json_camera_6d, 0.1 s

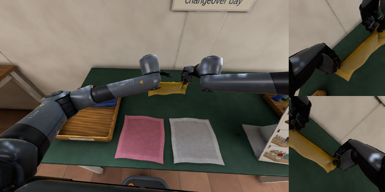R 236 -83 663, -1 59 81, -5 -80 59, 4, tips 18 40 122, 25 60 125, 6 60 124, -13 54 121. L 55 -86 667, 1 60 80, -16 79 -59, 1, tips 17 -42 122, 25 -59 125, 6 -59 125, -13 -53 121. Base. Head 4 50. Camera 628, 0 -64 -77
{"right": {"position": [0.236, -0.083, 0.663], "rotation": [-0.999, 0.040, -0.037, -0.054, -0.804, 0.592], "gripper": 0.004, "thumb": [0.018, 0.040, 0.122], "index": [0.025, 0.060, 0.125], "middle": [0.006, 0.060, 0.124], "ring": [-0.013, 0.054, 0.121]}, "left": {"position": [0.055, -0.086, 0.667], "rotation": [0.987, 0.127, -0.103, -0.163, 0.793, -0.587], "gripper": 0.001, "thumb": [0.017, -0.042, 0.122], "index": [0.025, -0.059, 0.125], "middle": [0.006, -0.059, 0.125], "ring": [-0.013, -0.053, 0.121]}, "base": [0.000, 0.000, 0.000], "head": [0.072, 0.873]}

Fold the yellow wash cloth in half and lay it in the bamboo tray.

{"right": {"position": [0.212, -0.086, 0.659], "rotation": [-0.999, 0.040, -0.036, -0.053, -0.809, 0.586], "gripper": 0.000, "thumb": [0.022, 0.068, 0.108], "index": [0.023, 0.041, 0.117], "middle": [0.006, 0.050, 0.120], "ring": [-0.013, 0.054, 0.121]}, "left": {"position": [0.032, -0.088, 0.663], "rotation": [0.986, 0.128, -0.103, -0.164, 0.797, -0.581], "gripper": 0.000, "thumb": [0.021, -0.068, 0.108], "index": [0.023, -0.039, 0.116], "middle": [0.006, -0.049, 0.120], "ring": [-0.013, -0.053, 0.121]}, "base": [0.000, 0.000, -0.001], "head": [0.073, 0.873]}
